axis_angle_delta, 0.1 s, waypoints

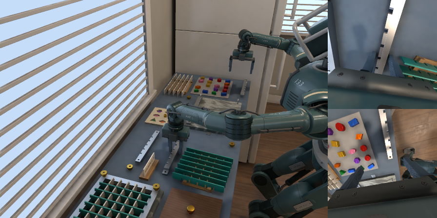R 372 -429 156, 0 -1 -100, -100 2 0, 110. L 573 238 17, 0 0 -100, -100 0 0, 36. Base. Camera 298 1168 799, 29 -81 -51, -95 -32 -1

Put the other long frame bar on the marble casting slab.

right position: 0.0 0.0 0.0; rotation: 0.66 -0.23 0.71 0.9
left position: 0.0 0.0 -0.4; rotation: 0.22 -0.01 0.98 0.6
base: 0.1 0.0 0.0
